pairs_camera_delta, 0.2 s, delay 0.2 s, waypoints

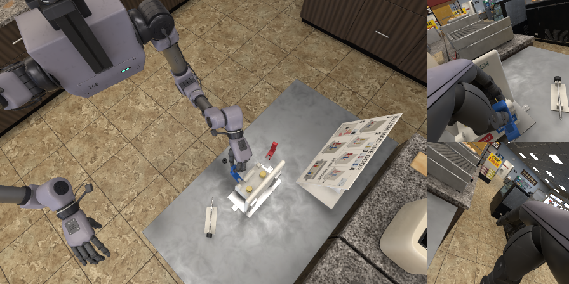R -374 329 812, 24 65 72, 47 57 -68, 96, tips 15 -12 123, 26 105 124, 5 106 125, -16 106 122, -40 102 103. L 87 104 1010, -12 66 74, -50 -68 53, 11, tips 15 -33 124, 22 -60 125, 5 -58 126, -12 -43 56, -28 -41 51. Base. Camera 2010, -7 -42 -91

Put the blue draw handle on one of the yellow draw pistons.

R: position x=+0 y=+0 z=+0 rotation rx=+0.2 ry=-0.4 rz=+0.1 thumb thumb_x=+0 thumb_y=+0 thumb_z=+0 index index_x=+0 index_y=+0 index_z=+0 middle middle_x=+0 middle_y=+0 middle_z=+0 ring ring_x=+0 ring_y=+0 ring_z=+0 little little_x=+0 little_y=+0 little_z=+0 | L: position x=-1 y=+11 z=-6 rotation rx=-0.7 ry=-3.2 rz=-7.9 grip=-11 thumb thumb_x=+1 thumb_y=-14 thumb_z=-5 index index_x=+0 index_y=+6 index_z=-2 middle middle_x=+0 middle_y=+8 middle_z=-3 ring ring_x=+0 ring_y=+1 ring_z=+0 little little_x=+0 little_y=+1 little_z=+0 | base forward=+0 left=+0 turn_left=+0.0
